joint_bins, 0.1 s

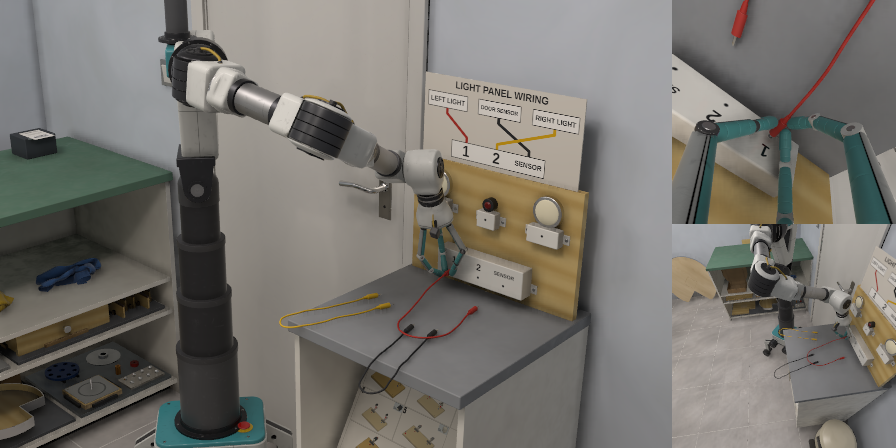R joints 84 56 -114 110 67 -47 -76, 582 -230 55, 25 20 -95, -74 67 -5, 9, tips 0 -16 199, 10 5 199, -5 5 197. Torso joints 496. Base. Camera 101 -2185 927, 10 93 -35, 99 -11 0

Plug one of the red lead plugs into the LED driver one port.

120 136 130 130 115 144 133 18 128 126 128 128 128 128 127 128 128 128 128 128 128
